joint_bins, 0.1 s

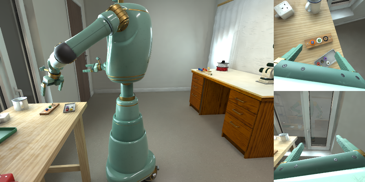R joints -22 44 -18 111 87 35 95, 412 -333 1030, 100 3 -7, 5 -96 27, 110. L joints 53 35 -80 92 61 -66 -124, 499 133 949, 39 -20 -90, -43 -90 1, 110. Torso joints 497. Base. Camera -53 1054 1246, -2 -95 -31, -100 2 0

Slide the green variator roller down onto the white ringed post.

done
